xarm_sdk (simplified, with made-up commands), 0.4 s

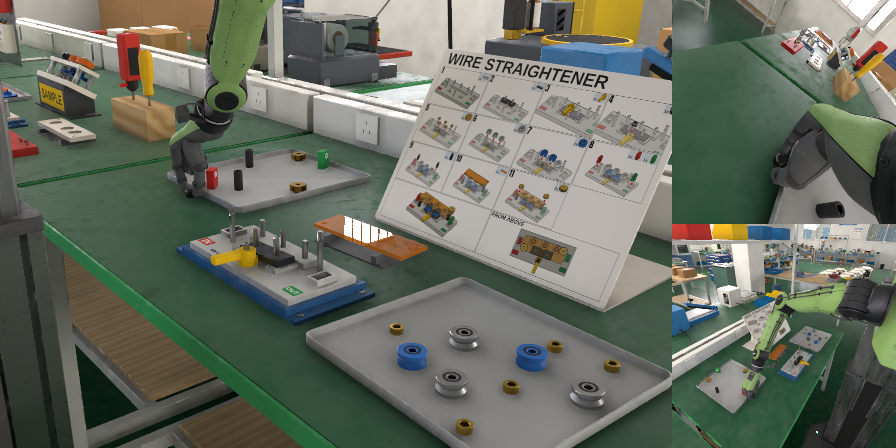R 217 -515 17, 0 0 -100, 100 2 0, 13, tips 15 27 124, 15 66 125, 7 44 74, -10 40 66. Base. Camera -903 102 423, 71 -61 -35, -65 -76 1
arm.set_servo_cartesian([217.2, -514.7, 17.4, -179.9, 0.0, 91.2])
arm.set_gripper_position(112)
arm.move_thumb(15.1, 27.4, 124.1)
arm.move_index(15.0, 66.1, 125.1)
arm.move_middle(6.6, 43.9, 73.8)
arm.move_ring(-10.0, 40.2, 65.8)
base.move(0.0, 0.0, 0.0)

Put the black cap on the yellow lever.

arm.set_servo_cartesian([217.1, -514.8, 17.4, -179.8, 0.0, 91.3])
arm.set_gripper_position(46)
arm.move_thumb(15.2, 32.5, 124.1)
arm.move_index(15.5, 61.3, 125.4)
arm.move_ring(-10.0, 40.2, 65.4)
